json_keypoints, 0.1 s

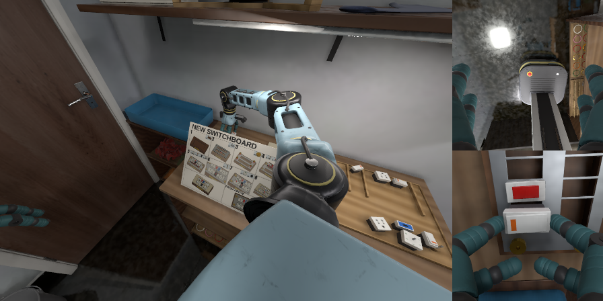R 459 -601 94, -2 0 -100, -12 99 0, 41, tips 18 -29 131, 19 28 131, -19 14 109, -19 -13 109. L 523 142 271, 0 0 -100, 0 -100 0, 112, tips 19 66 131, 19 -66 131, -19 -66 131, -19 66 131. Base. Head -54 46. Camera 101 -68 624, 40 -57 -72, -81 -58 0
{"right": {"points": [462.0, -601.2, 213.8, 463.1, -631.7, 93.8, 455.5, -571.2, 93.8], "thumb": [17.7, -28.9, 130.7], "index": [18.6, 28.3, 131.3], "middle": [-18.6, 13.9, 108.7], "ring": [-18.6, -13.4, 109.0]}, "left": {"points": [523.1, 141.3, 390.9, 522.9, 75.7, 270.8, 522.9, 207.4, 271.0], "thumb": [18.6, 66.1, 131.0], "index": [18.6, -66.1, 131.0], "middle": [-18.6, -66.1, 131.0], "ring": [-18.6, 66.1, 131.0]}, "base": [0.0, 0.0, 0.000], "head": [-0.949, 0.799]}

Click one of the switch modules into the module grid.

{"right": {"points": [462.3, -601.1, 206.2, 462.7, -624.6, 86.2, 456.9, -578.5, 86.2], "thumb": [18.2, -25.5, 130.2], "index": [18.6, 21.7, 130.1], "middle": [-18.6, 14.0, 108.6], "ring": [-18.6, -13.3, 109.0]}, "left": {"points": [522.9, 141.3, 391.0, 522.8, 75.6, 270.9, 522.7, 207.3, 271.1]}, "head": [-0.946, 0.799]}
